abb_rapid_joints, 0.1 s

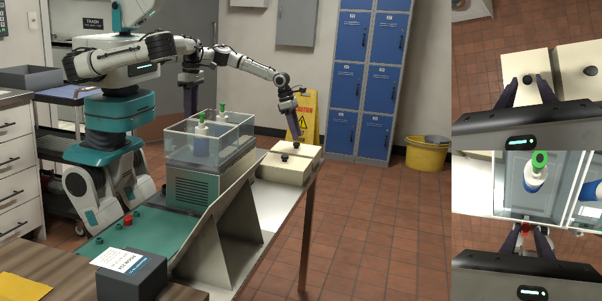R joints 106 1 -92 104 105 -84 103, 305 72 262, 0 0 -100, -1 -100 0, 40. L joints 88 51 -109 55 101 -53 1, 635 481 118, 34 -1 -94, -2 -100 0, 50. Torso joints 362. Base. Camera 1041 -1440 687, -34 88 -32, 93 37 3
T_ROB_R: MoveAbsJ [106.0,0.7,-92.4,103.8,105.1,-84.2,102.7], vmax, fine, tool0;
T_ROB_R: g_MoveTo 40.3;
T_ROB_L: MoveAbsJ [87.9,51.3,-108.8,54.5,100.9,-52.6,0.7], vmax, fine, tool0;
T_ROB_L: g_MoveTo 49.9;
Set_torso [362.4];
Set_base [0.0,0.0,0.0];

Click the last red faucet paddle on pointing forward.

T_ROB_R: MoveAbsJ [109.2,6.6,-90.4,110.3,108.6,-85.2,108.3], vmax, fine, tool0;
T_ROB_L: MoveAbsJ [88.0,51.4,-108.9,54.6,100.8,-52.6,0.8], vmax, fine, tool0;
Set_base [-0.1,0.0,0.0];
